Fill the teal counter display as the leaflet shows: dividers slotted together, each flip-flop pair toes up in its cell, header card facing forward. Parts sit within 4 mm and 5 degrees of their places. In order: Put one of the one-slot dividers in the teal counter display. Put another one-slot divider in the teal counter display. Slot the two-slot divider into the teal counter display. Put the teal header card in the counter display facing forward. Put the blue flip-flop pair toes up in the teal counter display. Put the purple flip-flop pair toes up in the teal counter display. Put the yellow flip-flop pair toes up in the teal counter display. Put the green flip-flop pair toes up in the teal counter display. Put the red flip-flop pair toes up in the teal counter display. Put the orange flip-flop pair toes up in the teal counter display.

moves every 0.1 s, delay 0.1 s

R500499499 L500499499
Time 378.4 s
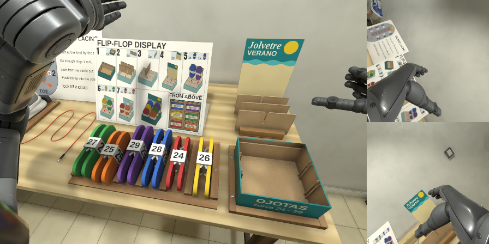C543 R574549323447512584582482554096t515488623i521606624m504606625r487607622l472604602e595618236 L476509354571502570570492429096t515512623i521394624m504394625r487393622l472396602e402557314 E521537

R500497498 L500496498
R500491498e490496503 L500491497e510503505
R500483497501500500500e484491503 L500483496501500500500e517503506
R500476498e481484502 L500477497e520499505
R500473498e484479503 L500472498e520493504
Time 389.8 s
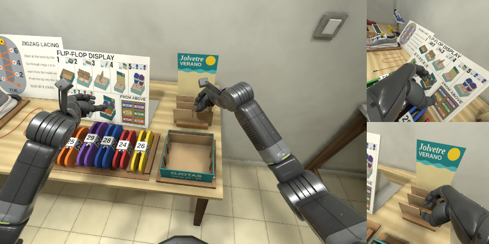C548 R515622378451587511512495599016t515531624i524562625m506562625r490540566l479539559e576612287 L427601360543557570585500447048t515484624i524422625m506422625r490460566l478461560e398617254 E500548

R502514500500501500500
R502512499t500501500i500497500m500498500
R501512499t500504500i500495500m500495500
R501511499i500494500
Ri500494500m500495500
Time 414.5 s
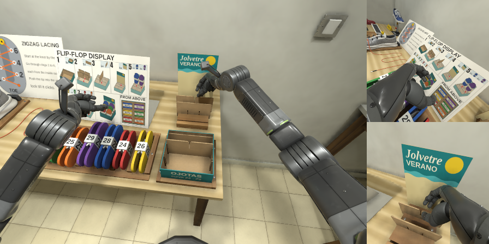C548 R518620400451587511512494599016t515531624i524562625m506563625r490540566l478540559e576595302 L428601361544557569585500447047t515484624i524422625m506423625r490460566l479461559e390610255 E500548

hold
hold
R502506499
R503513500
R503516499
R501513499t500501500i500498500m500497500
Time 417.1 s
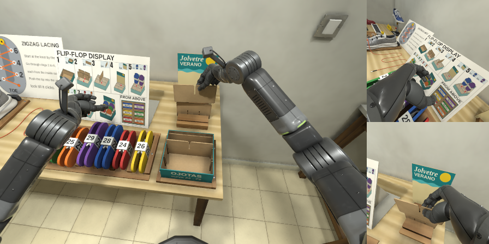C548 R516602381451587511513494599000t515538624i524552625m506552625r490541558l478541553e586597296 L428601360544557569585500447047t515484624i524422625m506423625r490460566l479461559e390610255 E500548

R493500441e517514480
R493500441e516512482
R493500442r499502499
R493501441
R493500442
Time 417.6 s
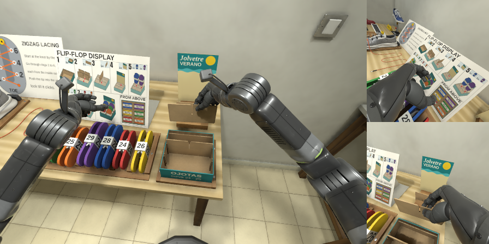C548 R513602353451586511513494599000t515538624i524552625m506552625r490543556l478542551e593603287 L428601361544557569585500447047t515484624i524422625m506423625r490460566l479461559e390610255 E500548

R493502442
R494504446
R495509456
R497513472
R499514486e505505489
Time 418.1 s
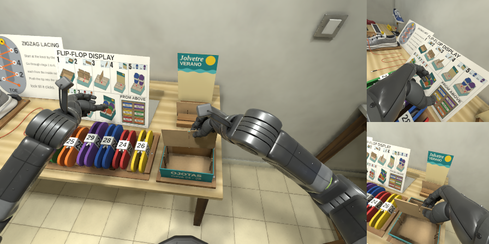C548 R510604328451586511512494599000t515538624i524552625m506552625r490543556l478542551e594609280 L428601361544557569585500447047t515484624i524422625m506423625r490460566l479461559e390610256 E500548

R500509495
hold
hold
hold
hold
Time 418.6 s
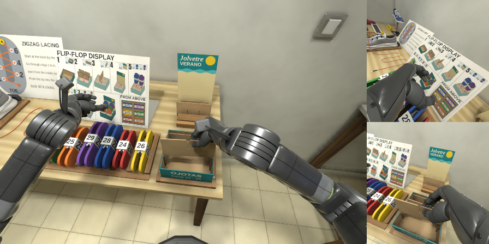C548 R509608326451587510512495599000t515538624i524552625m506552625r490543556l478542551e595610279 L428601361544557569585500447047t515484624i524422625m506423625r490460566l479461559e390610255 E500548

hold
hold
R501500500
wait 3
R503503501500502505500
R506508502501504509500
R506510501500503508500
R503509499
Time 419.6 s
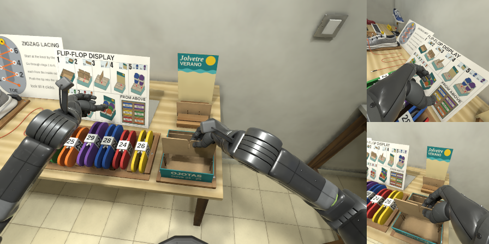C548 R510611326444582512516496599000t515538624i524552625m506552625r490543556l478542551e598612273 L428601361544557569585500447047t515484624i524422625m506423625r490460566l479461559e390610255 E500548

R502507499
R502506500
R501506500500500498500
R499507500500500497500
R497509500500500496500
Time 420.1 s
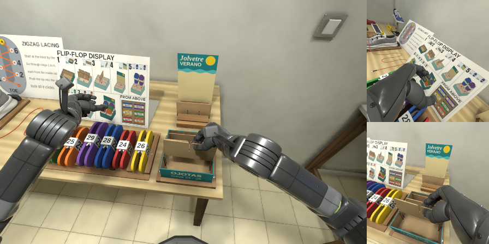C548 R511614326446583512516496599000t515538624i524552625m506552625r490543556l478542551e599613271 L428601361544557569585500447047t515484624i524422625m506423625r490460566l479461559e390610255 E500548

R497511500500500496500
R498514500500500497500t501511496m500496498
R499515500
R500517500
R501518500
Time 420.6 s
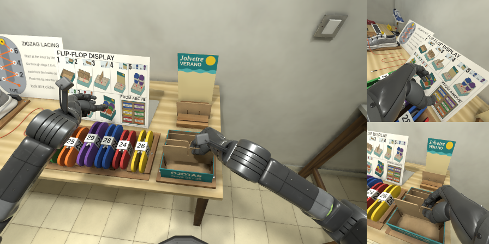C548 R510622327449585512515495599000t515539624i524552626m507552625r490543556l478542551e598615269 L428601361544557569585500447047t515484624i524422625m506423625r490460566l479461559e390610255 E500548

R501518500
R501516499e504501493
R501513499
R501510500
R500505500
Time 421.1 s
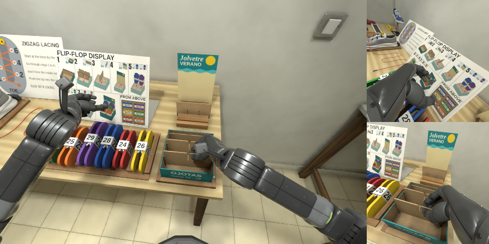C548 R510629327449585512516495599000t515539624i524552626m507552625r490543556l478542551e599616265 L428601361544557569585500447047t515484624i524422625m506423625r490460566l479461559e390610255 E500548

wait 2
Rt501508497i498496498m499497498
Rt500503499i499499499m500499499
Rt500499500i500501500m500501500
R501500500t500499500i501501500
Rt500498500i500502500m500502500
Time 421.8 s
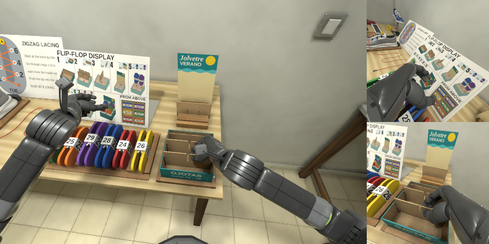C548 R510630327449585512516495599002t515537624i524554626m506554625r490543556l478542551e599616265 L428601361544557569585500447047t515484624i524422625m506423625r490460566l479461559e390610255 E500548

Rt500498500i500502500m500503500
Rt500494500i500507500m500507500r500499501l500499501
Ri500508500m500507500r500499502l500500503
Rt500497500r500498506l500499503
Rr500499504l501498506
Rr500499506
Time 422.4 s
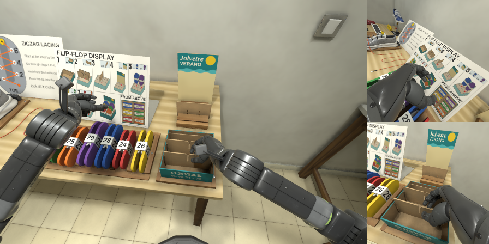C548 R510630327449585512516495599015t515532624i524562625m506562625r490541560l478541554e599616264 L428601361544557569585500447047t515484624i524422625m506423625r490460566l479461559e390610255 E500548

Rr500499505l500500503
Rl500500502
hold
Rr500500501
Rl501500501
R500494500
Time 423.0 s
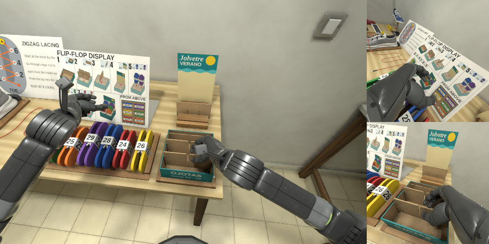C548 R510630327449585512516495599016t515532624i524563625m506562625r490540566l478539559e599616264 L428601361544557569585500447047t515484624i524422625m506423625r490460566l479461559e390610255 E500548

R500485500
R500475503499500498500
R500468508499500496500
R500471517499500491500
R500482526498500486500
